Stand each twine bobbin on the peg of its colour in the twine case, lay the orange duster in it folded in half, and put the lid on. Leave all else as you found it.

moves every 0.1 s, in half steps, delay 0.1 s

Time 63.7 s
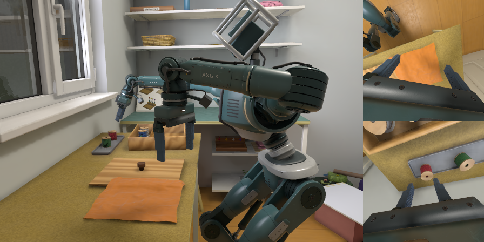C511 R410574633463593503493500400049e503526649 L494557436500600500440500420110e560513402

R478542495500502502500
R494516499
hold
hold
hold
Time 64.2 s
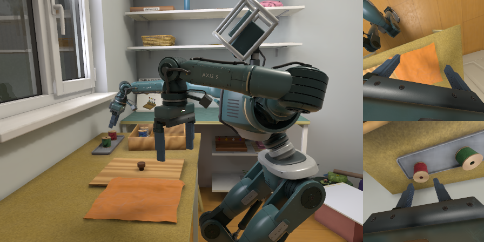C511 R404581631463593503492500400049e498529644 L494557436500600500440500420110e560513402

hold
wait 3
R501524504500500500513
R499548506
R499552506e497514497
R498540502e497506497
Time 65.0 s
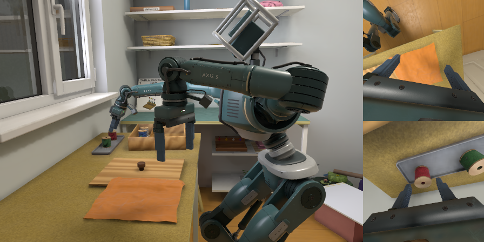C511 R404589632463593504492500400062e498532644 L494557436500600500440500420110e560513402

R498520502
hold
hold
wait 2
R500500500500500500460
R500500500500500500460
